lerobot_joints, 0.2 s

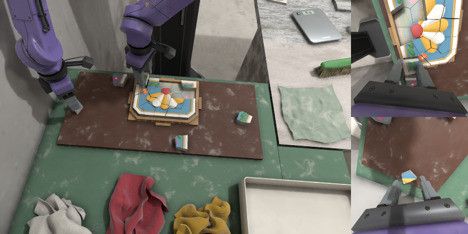R joints 129 6 -1 104 1 -30 62, 482 -280 73, 0 0 -100, 81 59 0, 54. L joints 113 -10 49 97 -50 -54 -11, 372 -72 75, 0 0 -100, 92 -38 -1, 39. Torso joints 731. Camera 859 32 704, -48 1 -88, -6 100 5
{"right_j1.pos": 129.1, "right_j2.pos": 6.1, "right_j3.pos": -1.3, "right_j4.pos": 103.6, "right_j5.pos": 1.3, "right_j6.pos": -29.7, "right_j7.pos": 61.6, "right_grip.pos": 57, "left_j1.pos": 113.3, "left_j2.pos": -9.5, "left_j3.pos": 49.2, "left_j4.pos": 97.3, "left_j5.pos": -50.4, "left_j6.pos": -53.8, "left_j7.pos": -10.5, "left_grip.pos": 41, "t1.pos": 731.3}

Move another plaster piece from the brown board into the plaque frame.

{"right_j1.pos": 129.1, "right_j2.pos": 6.1, "right_j3.pos": -1.4, "right_j4.pos": 103.7, "right_j5.pos": 1.3, "right_j6.pos": -29.7, "right_j7.pos": 61.6, "right_grip.pos": 57, "left_j1.pos": 112.0, "left_j2.pos": -10.4, "left_j3.pos": 47.8, "left_j4.pos": 96.5, "left_j5.pos": -51.5, "left_j6.pos": -52.3, "left_j7.pos": -10.3, "left_grip.pos": 32, "t1.pos": 731.3}
